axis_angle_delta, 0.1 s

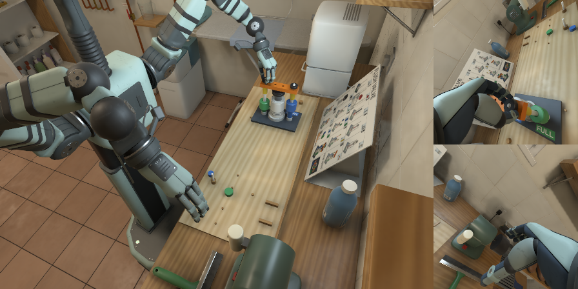R 537 -187 418, 0 0 -100, 100 0 0, 81, tips 13 -10 103, 18 89 104, 3 90 105, -11 90 102. L 361 485 211, 0 0 -100, -90 44 0, 21, tips 11 -22 104, 20 -54 105, 5 -55 105, -8 -35 47. Base. Camera 786 -354 883, -44 50 -75, 81 57 -9

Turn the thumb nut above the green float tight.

right position: 0.1 0.0 0.0; rotation: -0.79 0.56 -0.24 0.1
left position: 0.2 0.0 0.0; rotation: 0.00 0.00 -1.00 28.0; gripper: 0.6; thumb: 0.2 -2.4 -0.9; index: -0.2 1.4 -0.5; middle: 0.0 1.3 -0.5; ring: 0.0 0.0 0.0
base: 0.0 0.0 0.0
